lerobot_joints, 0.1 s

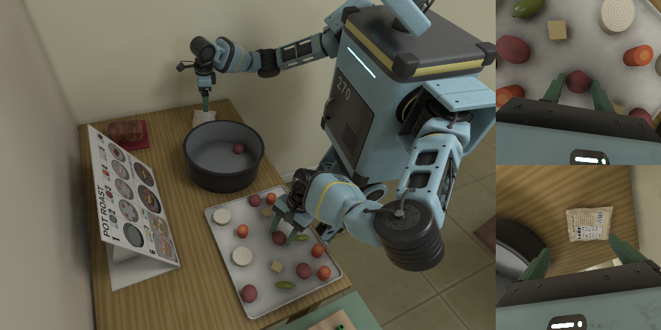R joints 55 28 -29 82 44 -115 23, 518 -300 129, 0 0 -100, 0 -100 0, 110. L joints 92 51 -125 127 43 -74 127, 343 281 25, 29 21 -93, 59 -81 0, 50. Torso joints 519. Base. Camera 591 693 808, -19 -66 -72, -98 19 8
{"right_j1.pos": 54.9, "right_j2.pos": 27.7, "right_j3.pos": -28.7, "right_j4.pos": 82.0, "right_j5.pos": 43.9, "right_j6.pos": -114.6, "right_j7.pos": 23.1, "right_grip.pos": 100, "left_j1.pos": 92.5, "left_j2.pos": 51.3, "left_j3.pos": -125.4, "left_j4.pos": 127.1, "left_j5.pos": 42.8, "left_j6.pos": -73.8, "left_j7.pos": 127.3, "left_grip.pos": 45, "t1.pos": 519.4, "forward.pos": 0.0, "left.pos": 0.0, "turn_left.pos": 0.0}

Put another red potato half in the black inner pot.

{"right_j1.pos": 54.9, "right_j2.pos": 27.7, "right_j3.pos": -28.7, "right_j4.pos": 81.9, "right_j5.pos": 43.9, "right_j6.pos": -114.6, "right_j7.pos": 23.1, "right_grip.pos": 100, "left_j1.pos": 92.0, "left_j2.pos": 51.1, "left_j3.pos": -125.4, "left_j4.pos": 126.8, "left_j5.pos": 42.5, "left_j6.pos": -73.6, "left_j7.pos": 127.4, "left_grip.pos": 42, "t1.pos": 519.5, "forward.pos": 0.0, "left.pos": -0.2, "turn_left.pos": 0.0}
